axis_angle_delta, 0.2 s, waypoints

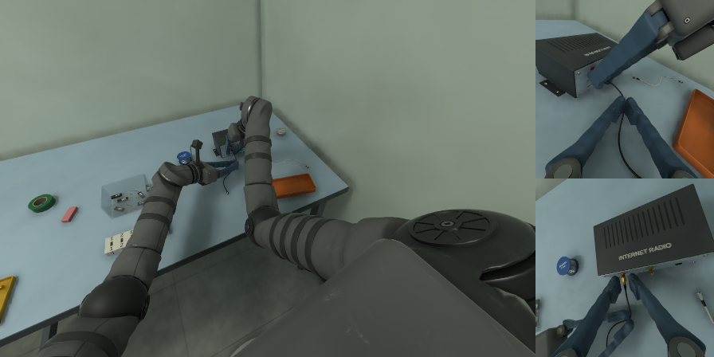R 713 -292 48, 52 18 -83, -12 -95 -28, 15. L 651 -268 27, 21 -89 -40, -95 -29 14, 0. Camera 87 -44 577, 57 -38 -72, -56 -83 0

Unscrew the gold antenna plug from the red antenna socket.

right position: 0.0 -0.1 0.0; rotation: 0.99 -0.12 0.00 23.5
left position: 0.0 0.0 0.0; gripper: 0.0
